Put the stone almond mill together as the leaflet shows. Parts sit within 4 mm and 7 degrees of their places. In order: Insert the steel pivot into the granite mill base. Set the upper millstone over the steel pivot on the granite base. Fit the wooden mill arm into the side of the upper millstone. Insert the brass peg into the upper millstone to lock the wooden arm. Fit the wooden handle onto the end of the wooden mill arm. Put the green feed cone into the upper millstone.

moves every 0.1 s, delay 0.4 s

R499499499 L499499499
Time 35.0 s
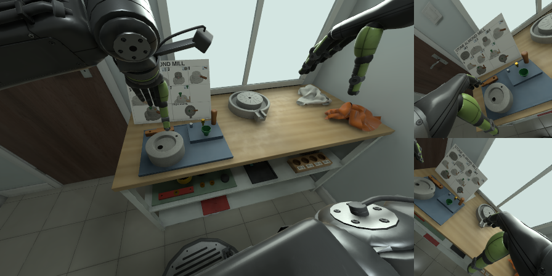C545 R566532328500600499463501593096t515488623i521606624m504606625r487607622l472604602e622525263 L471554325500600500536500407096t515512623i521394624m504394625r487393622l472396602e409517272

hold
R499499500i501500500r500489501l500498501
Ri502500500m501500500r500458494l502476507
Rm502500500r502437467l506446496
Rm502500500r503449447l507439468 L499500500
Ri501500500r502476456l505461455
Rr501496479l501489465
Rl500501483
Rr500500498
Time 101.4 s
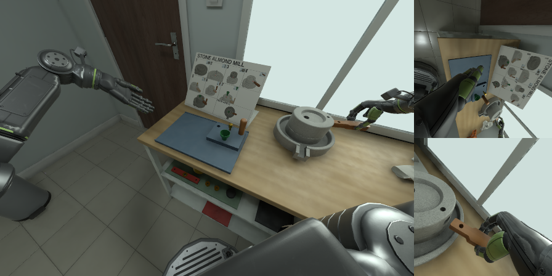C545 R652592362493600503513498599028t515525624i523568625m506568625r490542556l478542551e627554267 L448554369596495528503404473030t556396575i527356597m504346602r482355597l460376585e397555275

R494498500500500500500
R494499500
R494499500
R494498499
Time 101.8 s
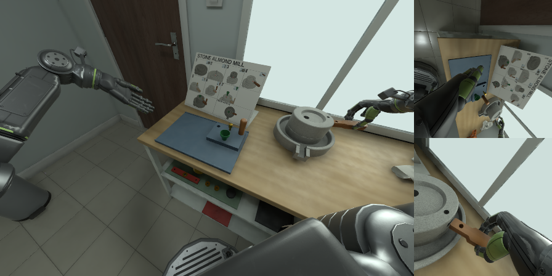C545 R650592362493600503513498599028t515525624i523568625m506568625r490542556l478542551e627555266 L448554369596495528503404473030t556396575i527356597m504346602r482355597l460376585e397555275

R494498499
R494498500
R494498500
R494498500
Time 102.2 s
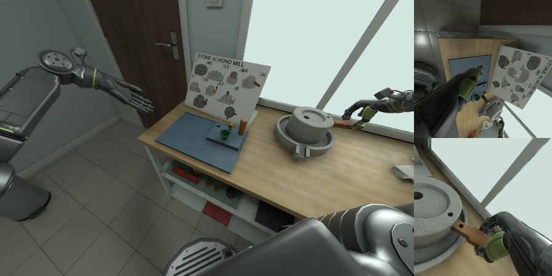C545 R647592363493600503513498599028t515525624i523568625m506568625r490542556l478542551e627555266 L448554369596495528503404473030t556396575i527356597m504346602r482355597l460376585e397555275

R494498500
R494498500
R494498500
R494498499t503525493i499487497m499487495
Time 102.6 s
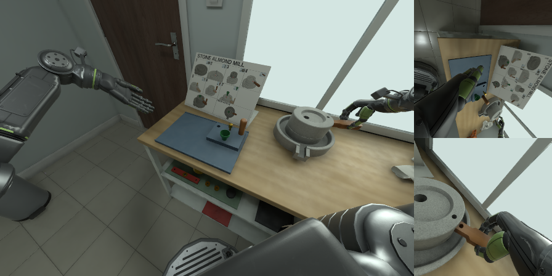C545 R645592363493600503513498599028t515525624i523568625m506568625r490542556l478542551e627555265 L448554369596495528503404473030t556396575i527356597m504346602r482355597l460376585e397555275

R494498499
R494498500
R494499500
R494499500
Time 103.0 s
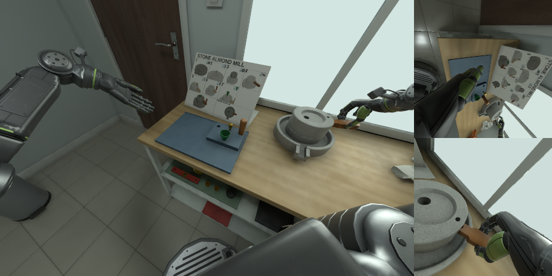C545 R643592363493600503513498599028t515525624i523568625m506568625r490542556l478542551e627555265 L448554369596495528503404473030t556396575i527356597m504346602r482355597l460376585e397555275

R495498499
R496498499
hold
hold
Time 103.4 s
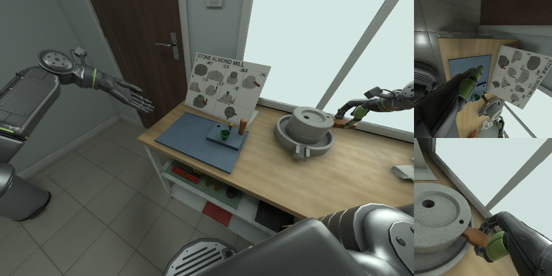C545 R640592364493600503513498599028t515524624i524568626m506568625r490542556l478542551e628555265 L448554369596495528503404473030t556396575i527356597m504346602r482355597l460376585e397555275

R498498499
hold
hold
hold
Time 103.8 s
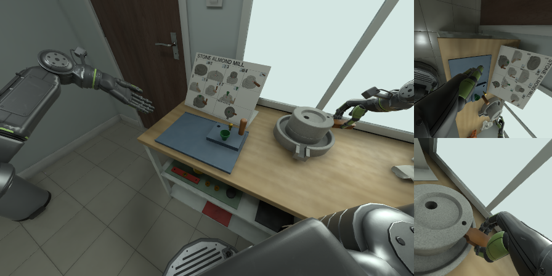C545 R639592364493600503513498599028t515524624i524568626m506567625r490542556l478542551e628555265 L448554369596495528503404473030t556396575i527356597m504346602r482355597l460376585e397555275

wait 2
R498498498500501500500
R498498496500503500500
R498498494500505500500
R497498492501507500500
R496498490500508500500
R496498488500509500500
R495498488500510500500
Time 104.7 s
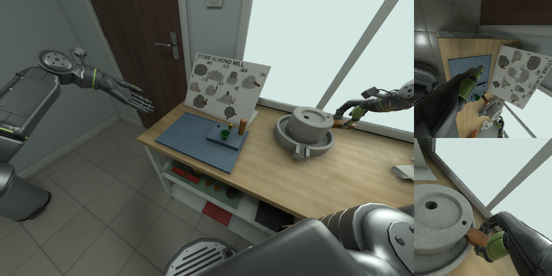C545 R639592363493600503515498599028t515524624i524568626m506568625r490542556l478542551e628555264 L448554369596495528503404473030t556396575i527356597m504346602r482355597l460376585e397555274

R495498488500509500500
R495498490500508500500t503523492i498485495
R495498491500507500500
R495498492500506500500
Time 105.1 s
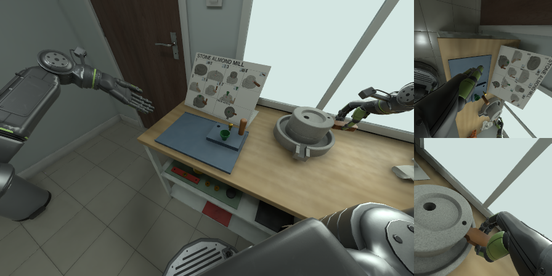C545 R638592360494600504526497596028t514525624i524569626m506569625r490542556l478542551e628555259 L448555369596495528503404474030t556396575i527356597m504346602r482355597l460376585e397555274

R495498493500506501500
R496498494500504501500
R497498495500503500500
hold
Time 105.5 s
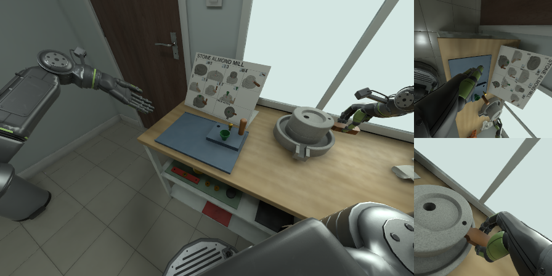C545 R637592356495600505538497592028t514526624i523569626m506569625r490542556l478542551e628554255 L448554369596495528503404474030t556396575i527356597m504346602r482355597l460376585e397555274

hold
hold
hold
R498498499
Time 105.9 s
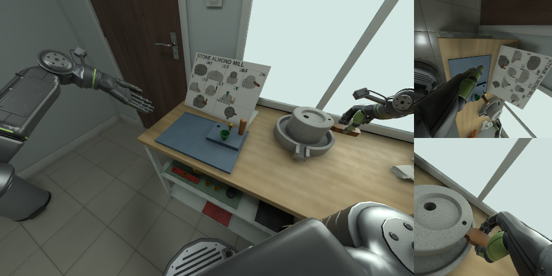C545 R636592355495600506544497590028t514525624i523569625m505569625r490542556l478542551e628554254 L448554369596495528503404473030t556396575i527356597m504346602r482355597l460376585e397555274

hold
hold
Rt502512498i500493499m500493498
Rt500501500i500501500m500500501
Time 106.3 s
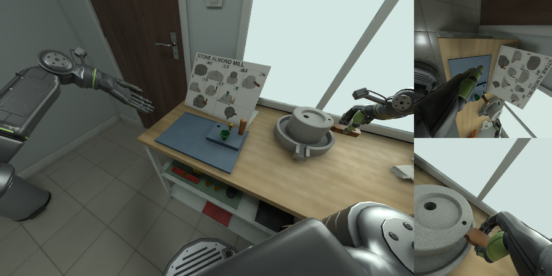C545 R636592355495600506545497589028t514525624i523568625m505568625r490542556l478542551e628554254 L448554369596495528503404473030t556396575i527356597m504346602r482355597l460376585e397555275

Rt500498500i500502500m500502500
Rt500497500i500504500m500504500
Rt500493500i500508500m500508500r500499502l500499501
Rt501493500m500508500r500497503l501497503
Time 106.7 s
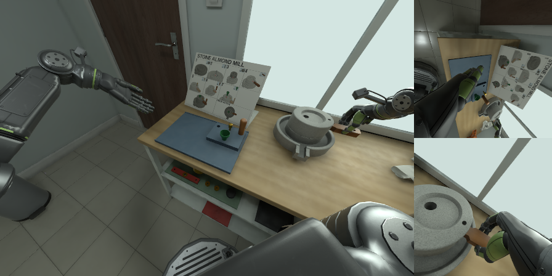C545 R636592354495600506545497589029t515524624i523568626m505568625r490542556l478542551e628554254 L448554369596495528503404473030t556396575i527356597m504346602r482355597l460376585e397555275

Rt501495500m501505500r500498506l501498505
Rt500499500l500499503
Rr500500503l500500502
Rr500500502l500500502
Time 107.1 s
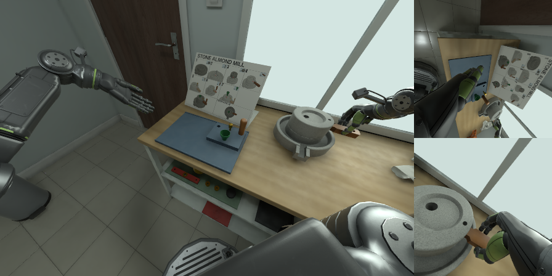C545 R636592355495600506545497589041t514519624i523575626m505574626r490542557l478541552e629554254 L448554369596495528503404473030t556396575i527356597m504346602r482355597l460376585e397555275

Rr500500502
Rr500500502
R500493499r500500502l501500502e499504502
R499484499r500500502
R499478499500500500500
R499477499l500500501
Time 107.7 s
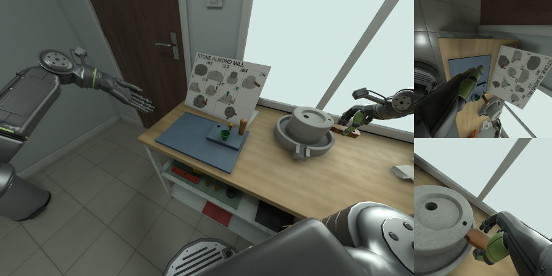C545 R636592355495600506545497589046t515516624i523578626m506578625r490540563l478539557e628554254 L448554369596495528503404473030t556396575i527356597m504346602r482355597l460376585e397555275

R499483499
R499491499
R500497499
hold
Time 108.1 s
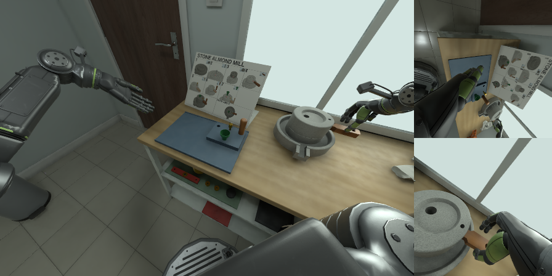C545 R636586355495600506545497589046t515516624i523578626m506578625r490540566l479539559e628554255 L448554369596495528503404473030t556396575i527356597m504346602r482355597l460376585e397555275

hold
hold
R488493501499497499500t500505500i500495500m500495500
R476488503499494498500
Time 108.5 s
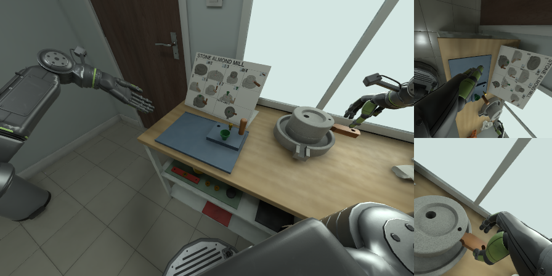C545 R636582354495600505545497589046t515516624i523578626m506578625r490540566l479539559e628553256 L448554369596495528503404473030t556396575i527356597m504346602r482355597l460376585e397555275

R465486506499492497500t500505500i500495500m500495500
R458487507499490497500t500501500i500499500m500499500
R452488508498489497500t501508499i500495499m500495499r500500499l500500499
R449489508498488496500t500502500i500498500m500498500r500500501l501500500
R448490508499487496500t501508499i500495499m500495499r500500499
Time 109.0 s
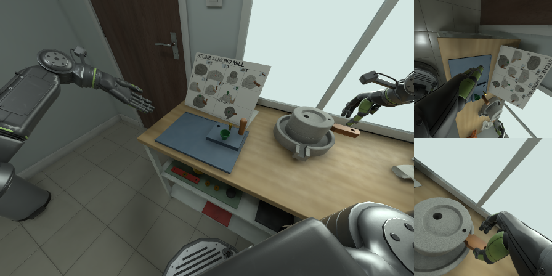C545 R631580355496600504541498591040t515520624i523574626m506574626r490540566l479539559e628553257 L448554369596495528503404473030t556396575i527356597m504346602r482355597l460376585e397555275

R449492508499487496500t500498500i500501500m500501500r500500501l500500501
R449493509499487496500
R448494508499487496500
R448495508499488496500
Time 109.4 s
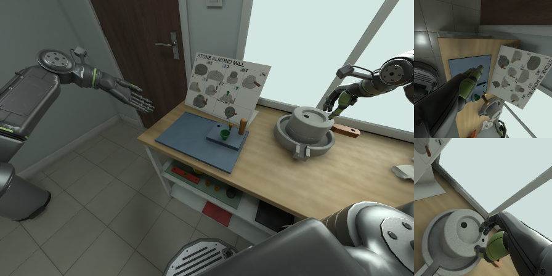C545 R612575359501600502525498597030t515525624i523570625m506570625r490540565l479539559e628552265 L448554369596495528503404473030t556396575i527356597m504346602r482355597l460376585e397555275

R448496508500488496500
R447498508500487496500
R448500507500487496500e482498533
R448501507501487496500e480497532
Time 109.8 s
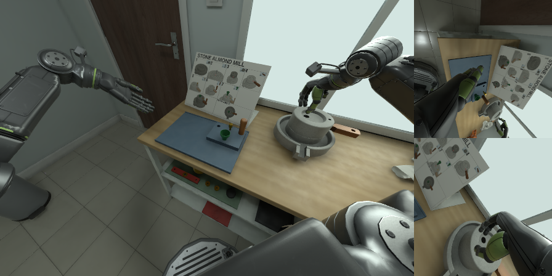C545 R590573362507600501505499600032t515524624i523570625m506570625r490540566l478539560e625552278 L448554369596495528503404474030t556396575i527356597m504346602r482355597l460376585e397554275

R448503507501487496500e478498532
R449507507501488496500e475498532
R450510507501488496500
R452514507501488496500
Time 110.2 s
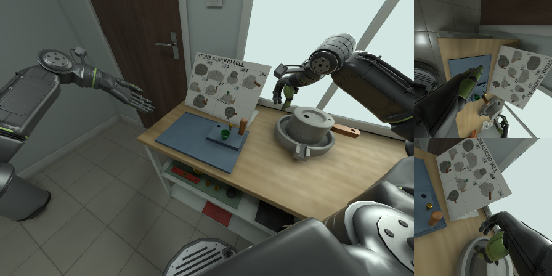C545 R570572366513599502489500599032t515523624i523571625m506571625r490540566l478539560e618552293 L448554369596495528503404474030t556396575i527356597m504346602r482355597l460376585e397554274

R456518506502489496500
R463522504502491497500
R472525503501493498500
R481525502501495499500
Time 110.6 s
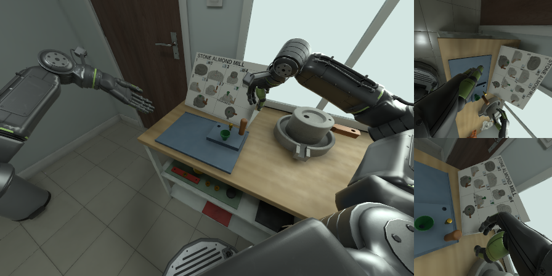C545 R545576370519598506468500595032t515523624i523571625m506571625r490540566l478539560e607551307 L448554369596495528503404474030t556396575i527356597m504346602r482355597l460376585e397555274

R488524501501497500500
R494519500
R497514499500499500500
R499508499
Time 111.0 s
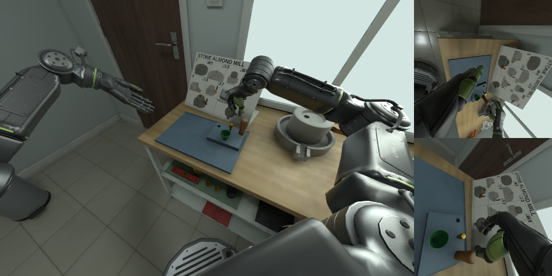C545 R529586372523597511455500589032t515523624i523571625m506571625r490540566l478539560e599554315 L448554369596495528503404474030t556396575i527356597m504346602r482355597l460376585e397555274

hold
R500499499
hold
hold
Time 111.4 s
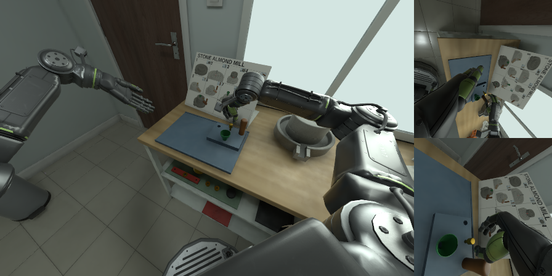C545 R526595373523597512452500588032t515523624i523571625m506571625r490540566l478539560e597557316 L448554369596495528503404473030t556396575i527356597m504346602r482355597l460376585e397555274

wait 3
R501504498t500502500m500499500
R503510497t501513497i500494499m500494498r500501498l501500498
R502513498t500504500i500499500m500498500r500500499l501500500
R500513499t501515496i499492498m500493498r500500498l501500498
R499512499t500499500i500499500m500500501r500500501l500500501
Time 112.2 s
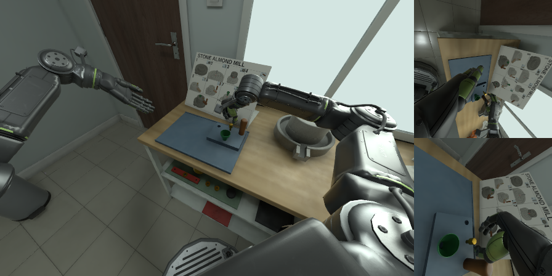C545 R526596373523597512452500588032t515523624i523571625m506571625r490540566l478539560e597558316 L448554369596495528503404474030t556396575i527356597m504346602r482355597l460376585e397555274

R499508499t501510497i500494499m500494498r500500498l500501499
R500504498t499491503i501503502m500503502r500500501l500500501
hold
R500499499t499489503
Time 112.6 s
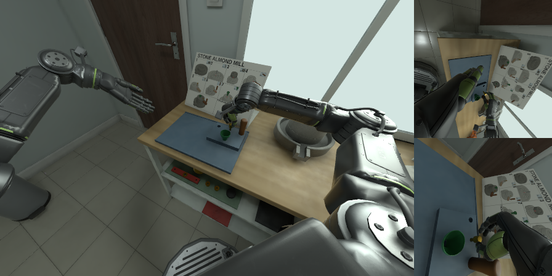C545 R527602372523597512452500588016t516535622i523565624m506565624r490540565l479539558e598560315 L448554369596495528503404474030t556396575i527356597m504346602r482355597l460376585e397555274

Rt500495501i500501500
R499498499t500499500
hold
hold
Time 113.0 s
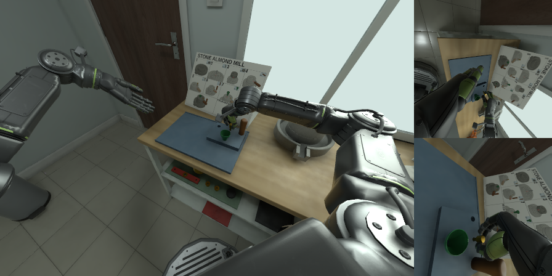C545 R527604372523597512452500588023t515529624i524567626m506567625r490540566l479539559e598561315 L448554369596495528503404473030t556396575i527356597m504346602r482355597l460376585e397555274

Rt500506500i500495500m500494500
Rt500505500
Rt500505500i500495500m500494500
Rt500505500i500494500m500494500
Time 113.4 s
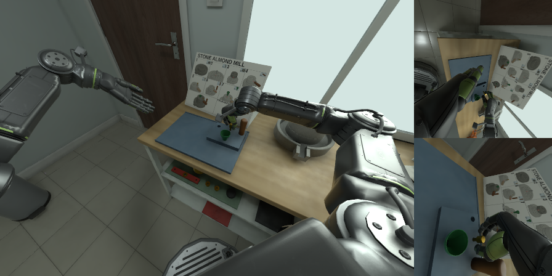C545 R527604372523597512452500588026t515526624i524567625m506567626r490540566l479539559e598561315 L448554369596495528503404473030t556396575i527356597m504346602r482355597l460376585e397555274

Ri500495500m500494500
Rt500502500i500494500m500494500
Rt500504498i500498499m500498498
Rt501510497i499497498m500496497r500500498l500500499
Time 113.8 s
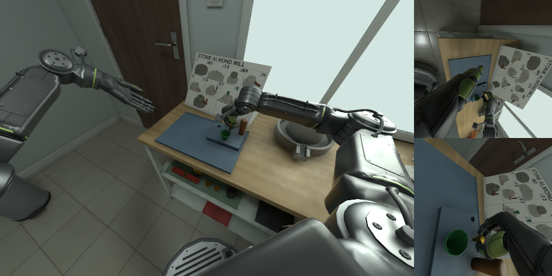C545 R527604372523597512452500588016t515531624i524562626m506562626r490540566l479539559e598561315 L448554369596495528503404473030t556396575i527356597m504346602r482355597l460376585e397555274

Rt501516494i499495497m499495496r500500497l501500497
Rm499493497
Rt501514496i499493498r500500497l501501497
Rr500500497l501500497
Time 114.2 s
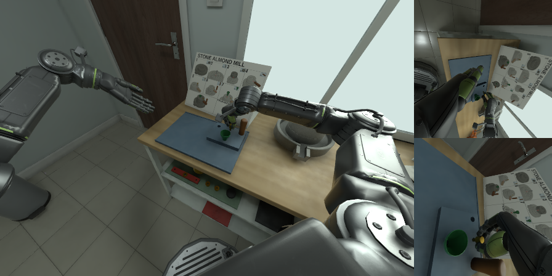C545 R527604372523597512452500588012t515532625i524558626m507558626r490540566l479539559e598560315 L448554369596495528503404473030t556396575i527356597m504346602r482355597l460376585e397555274

Ri498493498
Rr500500497l500500498
hold
R499494499
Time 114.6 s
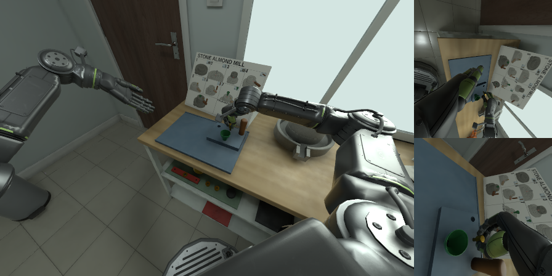C545 R527604372523597512452500588009t516534624i524559625m506558625r490540562l479539556e598561315 L448554369596495528503404474030t556396575i527356597m504346602r482355597l460376585e397555274

R499487499r500501498l500501498
R500478499
R501469498e498488502
R504460498500501500500r499501499l500501499e500485501
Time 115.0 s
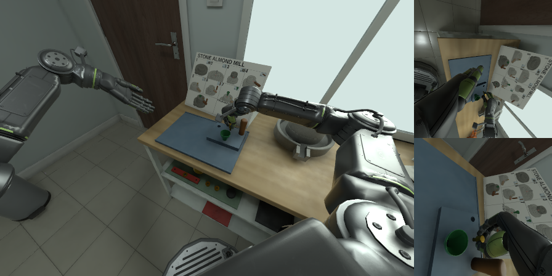C545 R527604372523597512452500588010t515534624i524559625m506558626r491540559l479540553e598561315 L448554369596495528503404474030t556396575i527356597m504346602r482355597l460376585e397555274

R510454498500502500500e502484500
R518453496500503500500e504485496
R527454495500505500500t500513496r500501499e509486492
R535460494500506500500e514488487
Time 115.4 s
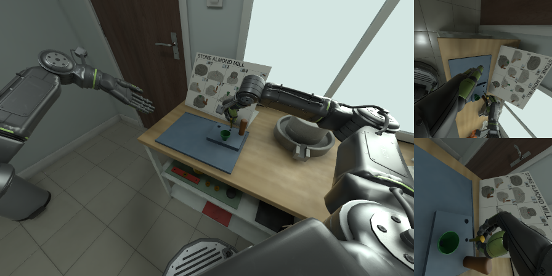C545 R527594372523597512452500588010t515534624i524559625m506558626r491541557l479540552e598558315 L448555369596495528503404473030t556396575i527356597m504346602r482355597l460376585e397555274

R541466494500507499500
R546474493500508499500
R549479493500509500500
R551484493500509500500
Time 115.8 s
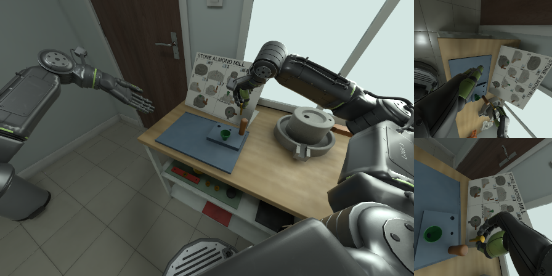C545 R537574371523597511457500590010t515534624i524559625m506558626r490542556l478541551e601551313 L448554369596495528503404474030t556396575i527356597m504346602r482355597l460376585e397555274

R551488492500509500500
R552492492500509499500
R553495492500509499500
R553498492500510500500
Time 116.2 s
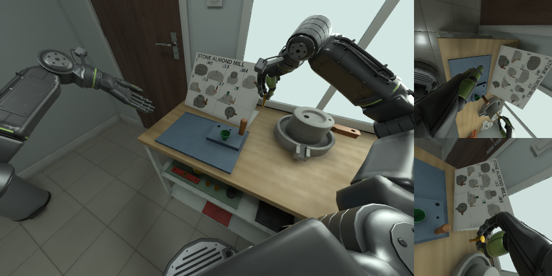C545 R557564369524597508469500595010t515534624i524559625m506558626r490542556l478541551e609549305 L448554369596495528503404473030t556396575i527356597m504346602r482355597l460376585e397555274

R552501493500510500500
R551503493500509499500
R551504493500509499500
R548505493500508500500
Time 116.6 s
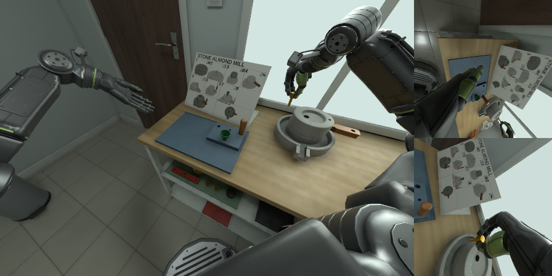C545 R578561366526597505480500598010t515534624i524559625m506558626r490542556l478541551e618550293 L448554369596495528503404473030t556396575i527356597m504346602r482355597l460376585e397555274

R542506493501507500500
R536507494501507499500
R531507495500506499500e505503488
R524507496500504500500e503504491
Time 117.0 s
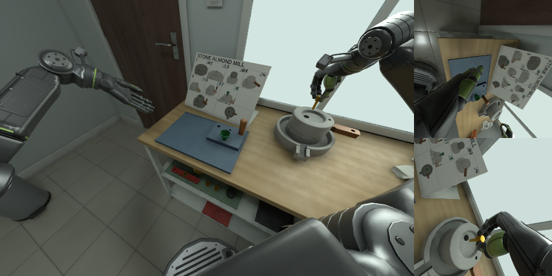C545 R603563364526597501496500600010t515534624i524559625m506558626r490542556l478541551e623552282 L448554369596495528503404473030t556396575i527356597m504346602r482355597l460376585e397555274

R517506497500503500500e502503492
R510504497e502501495
R503501498
hold
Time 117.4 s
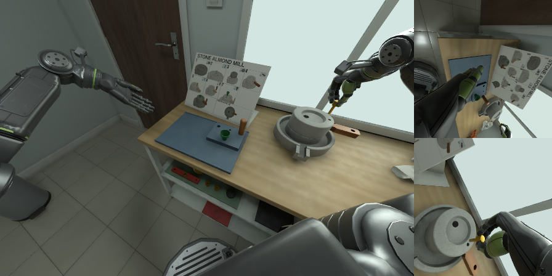C545 R619567362526597499505500600010t515534624i524559625m506558626r490542556l478541551e626552274 L448554369596495528503404473030t556396575i527356597m504346602r482355597l460376585e397555275

hold
hold
hold
hold
R500499499501500501500
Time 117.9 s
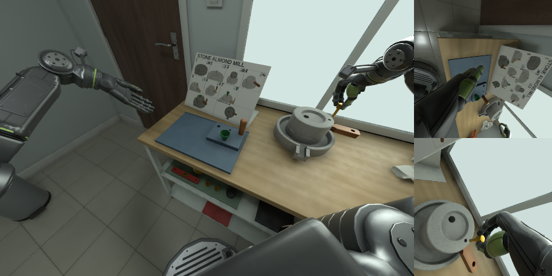C545 R622569361526597498507500600010t515534624i524559625m506558626r490542556l478541551e626553272 L448555369596495528503404473030t556396575i527356597m504346602r482355597l460376585e397555275

R500501498501500503500
R501503498501500505500
R501504498500500505500
R500504499
R499504499500500501500
R499504499
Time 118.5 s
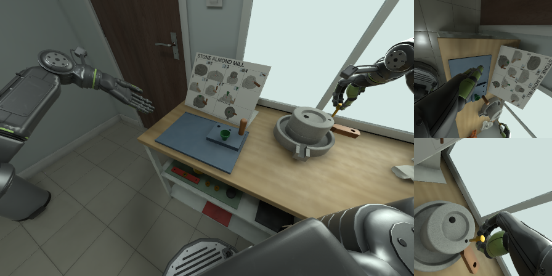C545 R622570361523597499507500600010t515534624i524559625m506558626r490542556l478541551e627553271 L448555369596495528503404474030t556396575i527356597m504346602r482355597l460376585e397555275

R500504499
R500504498
R500504498
R500503499
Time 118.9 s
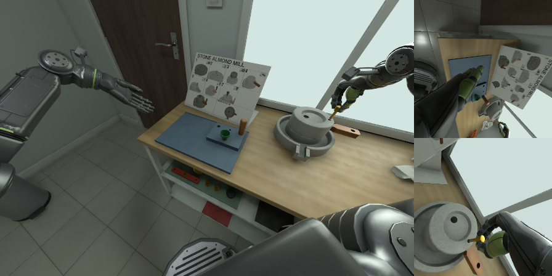C545 R623573361519598498507500600010t515534624i524559625m506558626r490542556l478541551e627554270 L448555369596495528503404474030t556396575i527356597m504346602r482355597l460376585e397555275

R499503499
R499504499
R500504499
R500503499
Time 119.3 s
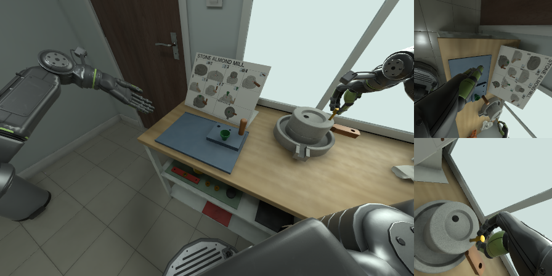C545 R623575361519598499507500600010t515534624i524559625m506558626r490542556l478541551e627554268 L448555369596495528503404473030t556396575i527356597m504346602r482355597l460376585e397555275

R499503498
R499504498
R499504499
R500504499
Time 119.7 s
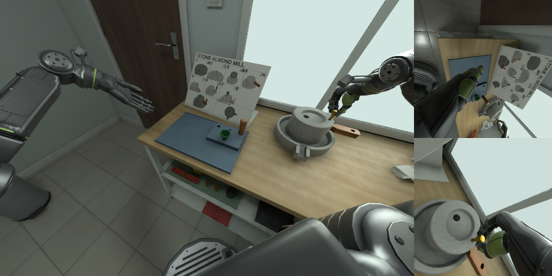C545 R623577361519598499507500600010t515534624i524559625m506558626r490542556l478541551e627554268 L448555369596495528503404473030t556396575i527356597m504346602r482355597l460376585e397555275

R500504499
R500504499
R500503499
R499503498
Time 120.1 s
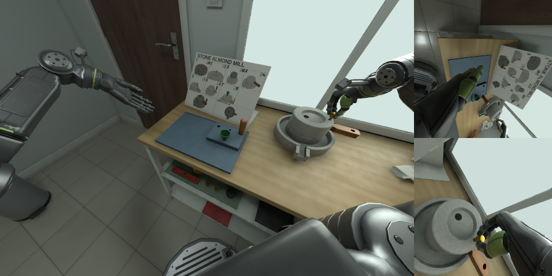C545 R623580361519598499507500600010t515534624i524559625m506558626r490542556l478541551e627554267 L448555369596495528503404473030t556396575i527356597m504346602r482355597l460376585e397555275

R499504498
R500503499
hold
R500498499
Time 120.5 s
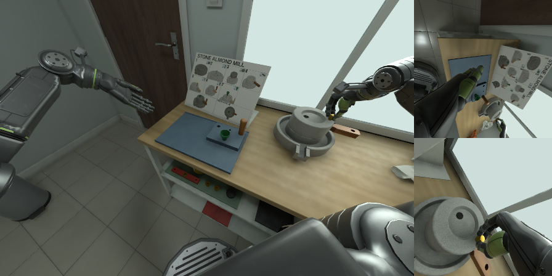C545 R623582361519598499507500600010t515534624i524559625m506558626r490542556l478541551e627554266 L448555369596495528503404473030t556396575i527356597m504346602r482355597l460376585e397555275

hold
hold
hold
hold
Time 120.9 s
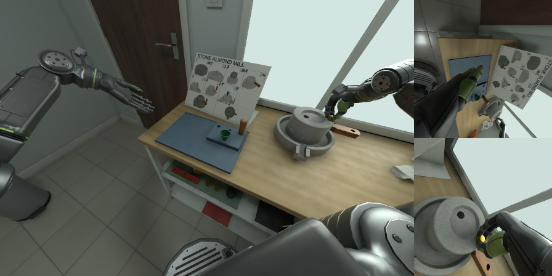C545 R623583361519598499507500600009t515534624i524559625m506558626r490542556l478541551e628554266 L448555369596495528503404473030t556396575i527356597m504346602r482355597l460376585e397555275

hold
Rt499507498i499496499m500496499r500501500
Rt500501500i500499500m500499500r500500499
Rt500498500i500502500m500502500r500499500
Rt500496500i500504500m500504500r500499500
Rt500491499i500510499m500511499r500499502l500499501
Rt500483499i500517499m500517499r500499505l500499503
Rt500487500i500513500m500513499l500499503
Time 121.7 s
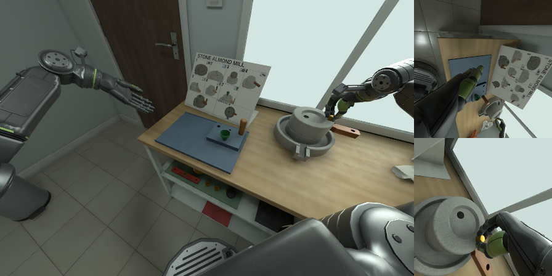C545 R623583361519598499507500600011t515534624i524559626m506559626r490542556l478541551e628554266 L448555369596495528503404473030t556396575i527356597m504346602r482355597l460376585e397555275

Rt500493500m500507500l501499506
Rr500500502
Rr500500502
Rr500500502l500500502
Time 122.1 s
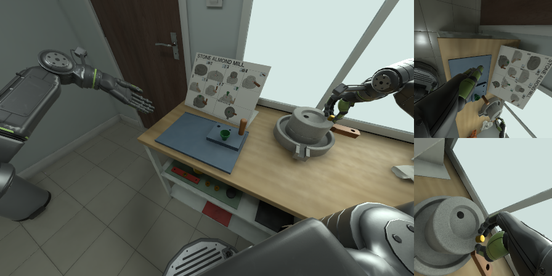C545 R623583361519598499507500600030t515524624i524569625m506569625r490541558l478540552e628554266 L448555369596495528503404473030t556396575i527356597m504346602r482355597l460376585e397555275

Rr500500502l500500502
R499492499r500500502
R499480499r500500502
R491475499500498500500r500500502
